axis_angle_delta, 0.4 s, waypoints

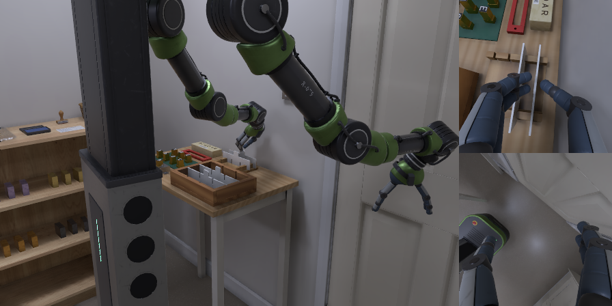R 652 -212 117, 13 10 -99, 78 -63 4, 126, tips 0 -75 146, 12 74 147, -12 74 147. L 630 613 97, -16 56 -82, 98 19 -6, 14, tips 0 16 145, 12 -14 146, -12 -15 147. Base. Camera -355 -880 639, 50 81 -31, 85 -52 0

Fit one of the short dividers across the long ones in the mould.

right position: 0.0 0.0 0.0; rotation: 0.38 -0.93 0.01 0.1
left position: 0.0 -0.1 -2.3; rotation: -0.26 -0.76 -0.59 0.1; gripper: 1.4; thumb: 0.0 0.0 0.0; index: 0.0 0.0 0.0; middle: 0.0 0.0 0.0
base: 0.0 0.0 0.0
